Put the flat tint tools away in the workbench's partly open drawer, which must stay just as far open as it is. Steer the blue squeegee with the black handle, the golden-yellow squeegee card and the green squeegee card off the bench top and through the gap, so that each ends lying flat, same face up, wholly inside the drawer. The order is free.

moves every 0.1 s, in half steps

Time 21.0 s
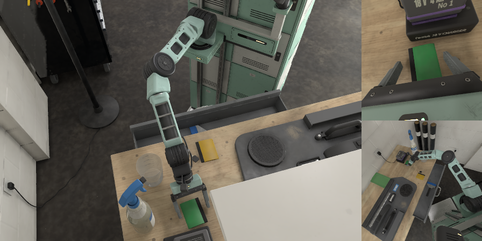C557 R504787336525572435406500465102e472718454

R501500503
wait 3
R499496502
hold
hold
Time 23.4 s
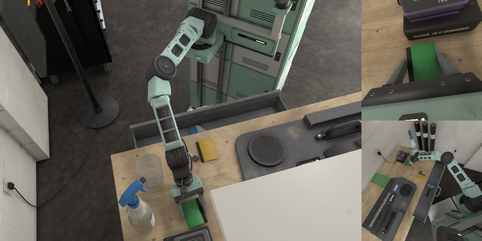C557 R504790335525572435407500464076e472722453

hold
R501502503500500500500
hold
hold
hold
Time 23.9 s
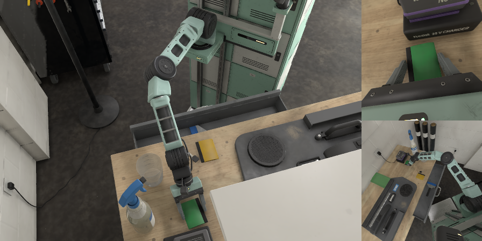C557 R504790335525572435407500464076e472722453

R501484504
R503464510
R515440523500494500500
R531434537500488500500
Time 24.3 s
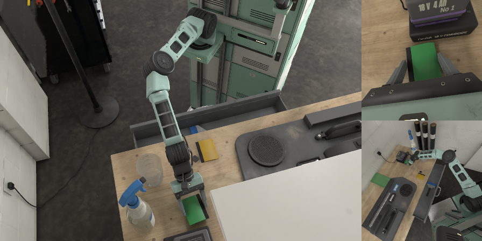C557 R506783338526572436407500462076e471717454

R553444553500478500500
R571460568500470500500
R562480582500464500500e459478532
R538492588500460500500
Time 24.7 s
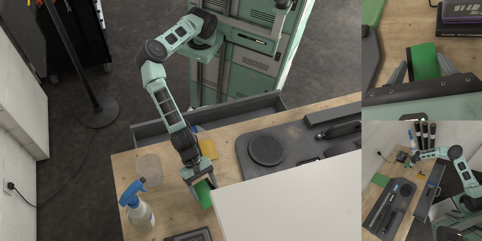C557 R517776351538572442417499444076e465708460

R513500592500458500500
R495504594503458499500
R481506598501458498500
R471508598501458498500
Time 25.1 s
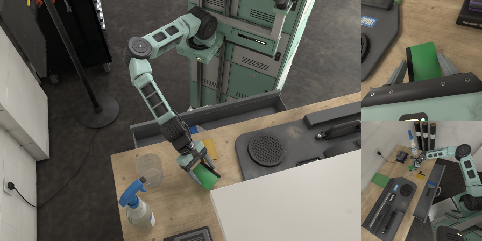C557 R515777370553572455436499423076e450714470

R465510596501458498500
R461510596502456501500
R458510597500458500500
R454512598500458500500e454538556
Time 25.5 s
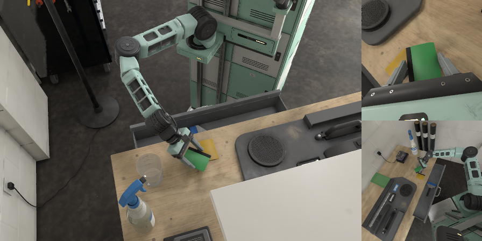C557 R508779387562572470457499410076e438723482

R450514597503458499500e462532552
R447512598503456499500e467530550
R447512598501458498500e468530552
R447512598500458500500e471530549
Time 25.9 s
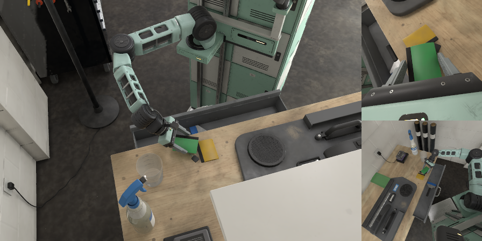C557 R496782408569572491488499401076e430729493

R445512597502458501500e474524548
R445514599502458501500e477518545
R449514594503460499500e480514542
R455510583503464499500
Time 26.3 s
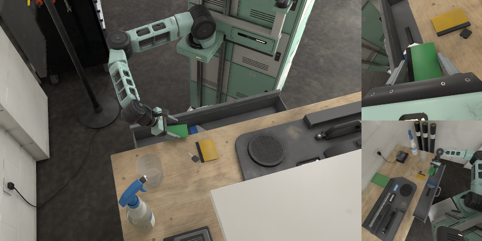C557 R486784427569572511515500401076e425733502

R464506563502472501500
R476504542500480500500
R487502523
hold
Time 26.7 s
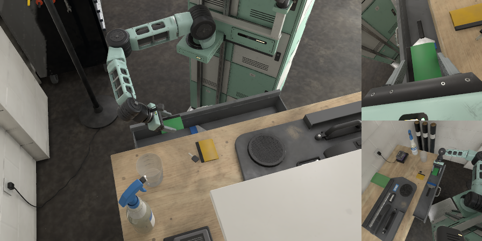C557 R481785434567572518527500404076e424734506

R501500503
hold
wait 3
R504498499
hold
